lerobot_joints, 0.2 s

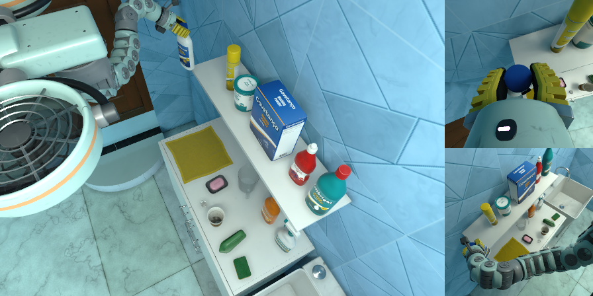R joints -80 20 16 16 -28 -34 51, 642 351 1633, 74 -11 -66, -15 -99 0, 37. Torso joints 1216. Camera 305 -642 2356, 25 47 -85, 89 -46 1
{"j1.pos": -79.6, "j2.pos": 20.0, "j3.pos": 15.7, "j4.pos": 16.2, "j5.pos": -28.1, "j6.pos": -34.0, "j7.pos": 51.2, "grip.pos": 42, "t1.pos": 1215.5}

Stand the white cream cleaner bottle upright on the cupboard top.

{"j1.pos": -81.8, "j2.pos": 18.4, "j3.pos": 13.9, "j4.pos": 17.7, "j5.pos": -30.1, "j6.pos": -35.2, "j7.pos": 53.5, "grip.pos": 33, "t1.pos": 1215.7}
